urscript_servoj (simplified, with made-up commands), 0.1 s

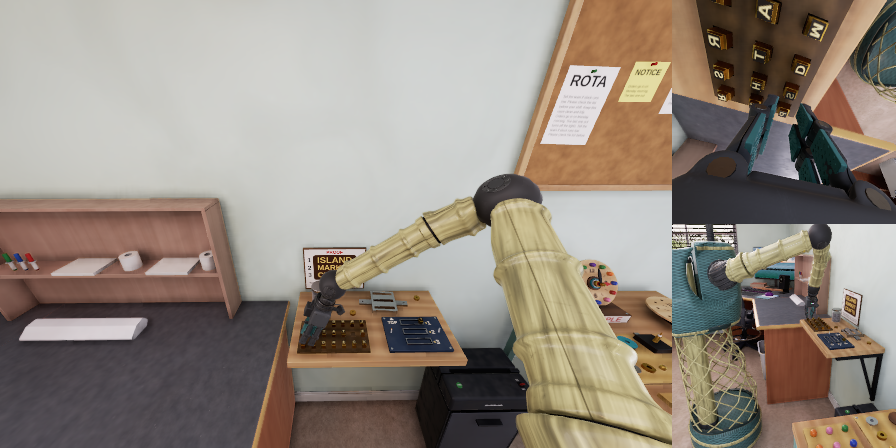R joints 118 33 39 113 -70 -30 -17, 689 -78 63, 9 36 -93, -97 25 1, 27. Torso joints 715. Base. Camera 139 -25 727, 88 -24 -41, -26 -96 0
servoj([2.0560, 0.5814, 0.6883, 1.9759, -1.2279, -0.5179, -0.2914])
rq_move(194)
set_torso([0.715])
set_base([0.000, 0.000, 0.0000])

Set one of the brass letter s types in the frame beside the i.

servoj([2.0533, 0.5802, 0.6854, 1.9756, -1.2309, -0.5133, -0.2900])
set_base([0.000, 0.000, 0.0002])
